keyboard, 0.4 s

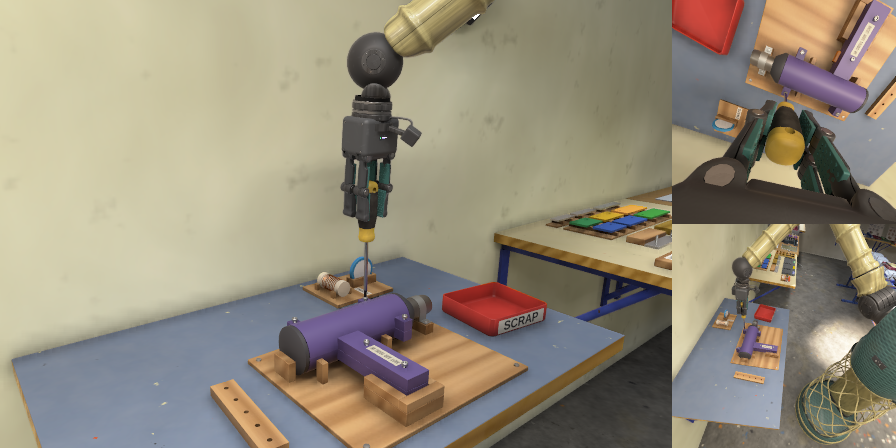R 52 187 844, -3 100 5, -73 1 -68, 31. Base. Camera 411, 0 25 97, 100 -1 0

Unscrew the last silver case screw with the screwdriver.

> r5 x9
